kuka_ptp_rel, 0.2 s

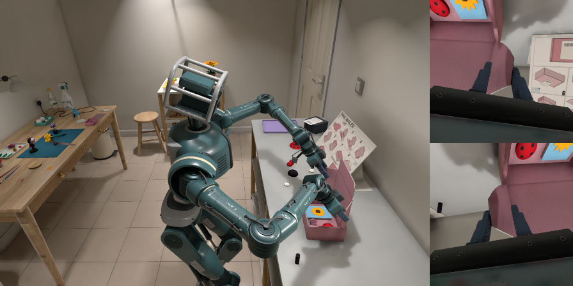R joints 82 42 -84 102 56 -65 -130, 588 -143 169, 60 16 -78, -26 97 0, 36. L joints 100 38 -108 101 61 -54 -118, 586 124 167, 60 -16 -78, 25 97 0, 36. Torso joints 381. Base. Camera 262 -968 935, -15 86 -49, 99 14 -5

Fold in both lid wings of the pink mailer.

R: PTP_REL {A1 0.07, A2 -2.27, A3 -0.31, A4 1.98, A5 -3.84, A6 -5.18, A7 8.79}
R: GRIP(20.4)
L: PTP_REL {A1 0.05, A2 -2.56, A3 0.34, A4 1.58, A5 -2.78, A6 -5.57, A7 8.92}
L: GRIP(20.3)
